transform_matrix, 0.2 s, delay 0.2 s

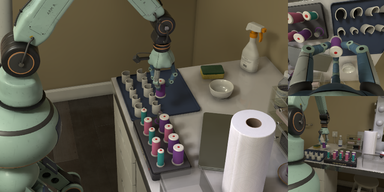R 448 27 152, 0 0 -100, 55 83 0, 29, tips 0 -23 146, 20 11 146, -19 11 146. Base. Camera 88 -1325 1101, 17 79 -58, 98 -22 0
matrix: -0.834 0.552 -0.001 0.448 0.552 0.834 0.002 0.027 0.002 0.001 -1.000 0.152; gripper: 0.029; thumb: 0.000 -0.023 0.146; index: 0.020 0.011 0.146; middle: -0.019 0.011 0.146
base: 0.000 0.000 0.000

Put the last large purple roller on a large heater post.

matrix: -0.834 0.552 -0.003 0.429 0.552 0.834 -0.005 -0.045 0.000 -0.006 -1.000 0.147; gripper: 0.014; thumb: 0.000 -0.014 0.142; index: 0.007 0.004 0.140; middle: -0.006 0.004 0.139
